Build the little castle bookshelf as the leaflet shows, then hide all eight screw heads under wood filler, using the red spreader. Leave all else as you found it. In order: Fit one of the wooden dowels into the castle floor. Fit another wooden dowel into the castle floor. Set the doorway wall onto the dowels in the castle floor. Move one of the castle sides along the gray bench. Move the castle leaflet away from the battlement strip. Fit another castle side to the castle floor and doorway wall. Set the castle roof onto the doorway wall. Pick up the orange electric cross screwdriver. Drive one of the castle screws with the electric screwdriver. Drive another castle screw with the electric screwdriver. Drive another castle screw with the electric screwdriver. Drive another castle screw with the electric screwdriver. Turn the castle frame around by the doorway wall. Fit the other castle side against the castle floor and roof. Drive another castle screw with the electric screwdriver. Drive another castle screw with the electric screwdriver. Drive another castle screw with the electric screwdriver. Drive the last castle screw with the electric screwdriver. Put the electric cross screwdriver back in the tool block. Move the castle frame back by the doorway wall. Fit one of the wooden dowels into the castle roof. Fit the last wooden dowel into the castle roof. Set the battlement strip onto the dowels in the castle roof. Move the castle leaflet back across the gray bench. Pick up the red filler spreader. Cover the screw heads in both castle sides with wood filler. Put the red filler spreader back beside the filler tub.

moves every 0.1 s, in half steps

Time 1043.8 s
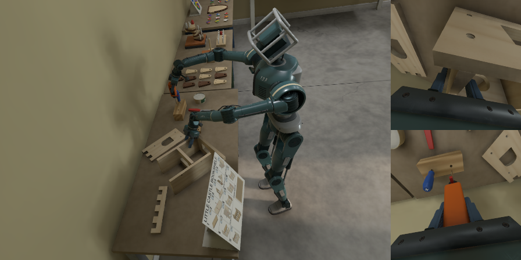C543 R405777664457590503492500400042e500734686 L428819557459587471559501419036e503740529

L502500500500500500464
hold
hold
hold
hold
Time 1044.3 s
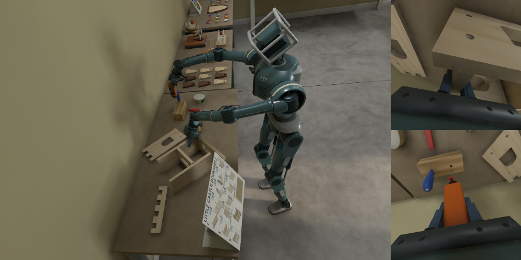C543 R405777664457590503492500400042e500734686 L428820557460587471559501419018e502740529

R502496500500490500500
R502494500500480500500
R506494499500464500500 L498498500
R509494494500450500500 L498498502
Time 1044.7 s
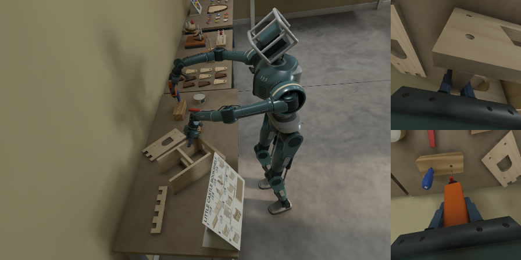C543 R406776664457590497507500400042e501734688 L428820557460587471559501419018e503740529

R514496487500444500500
R519500481500442500500 L498498502
R525504469500442500500e512502510
R531506458500442500500e510500509
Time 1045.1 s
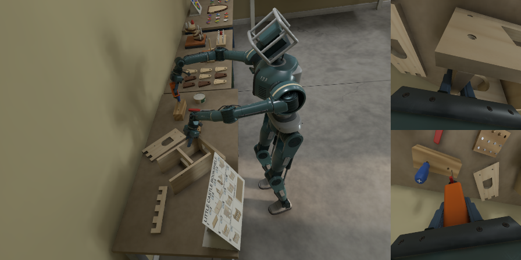C543 R410777660461590480547500412042e503735690 L428820557460587471559501420018e503740530

R538512449500442500500
R543516444500442500500
R545516442500442500500
R545516440500442500500
